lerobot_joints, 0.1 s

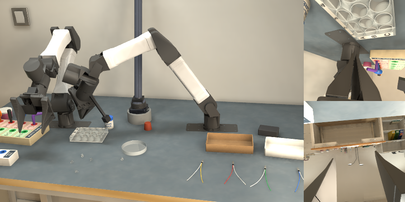R joints 1 -38 148 10 89 -4, 356 -296 121, 86 3 -51, -7 100 -6, 75. L joints 73 34 76 43 56 -48, 143 -196 77, -42 -53 -74, 78 -63 0, 4. Camera 1436 312 669, -91 -16 -37, -15 99 -5
{"right_j1.pos": 1.2, "right_j2.pos": -37.7, "right_j3.pos": 148.2, "right_j4.pos": 10.4, "right_j5.pos": 89.4, "right_j6.pos": -4.5, "right_grip.pos": 100, "left_j1.pos": 72.7, "left_j2.pos": 33.8, "left_j3.pos": 75.9, "left_j4.pos": 43.1, "left_j5.pos": 56.1, "left_j6.pos": -47.7, "left_grip.pos": 5}

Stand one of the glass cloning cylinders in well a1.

{"right_j1.pos": 1.2, "right_j2.pos": -37.7, "right_j3.pos": 148.2, "right_j4.pos": 10.4, "right_j5.pos": 89.4, "right_j6.pos": -4.5, "right_grip.pos": 100, "left_j1.pos": 73.1, "left_j2.pos": 31.5, "left_j3.pos": 75.2, "left_j4.pos": 46.8, "left_j5.pos": 58.7, "left_j6.pos": -46.2, "left_grip.pos": 59}
